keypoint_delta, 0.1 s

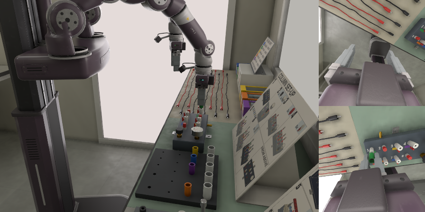R 172 407 1031, 0 100 0, -22 0 -98, 18. L 75 314 1266, 0 100 0, 6 0 -100, 94. Base. Camera 1297, 0 38 92, 100 1 0

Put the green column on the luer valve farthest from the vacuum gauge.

R500507500499500496501500505 L500500500 B500500500
